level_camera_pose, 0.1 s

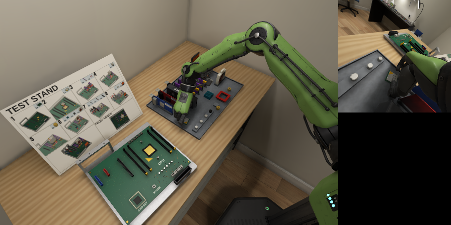R 66 716 538, 2 100 -3, -41 -2 -91, 21, tips 17 22 106, 17 73 108, 6 44 74, -10 40 66. Base. Camera 730, 0 78 63, 100 0 0
R516679384502600497459498409021t500500500i500500500m500500500r500500500 B500500500

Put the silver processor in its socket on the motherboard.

R517679384502600497458498409023t500499500i500501500
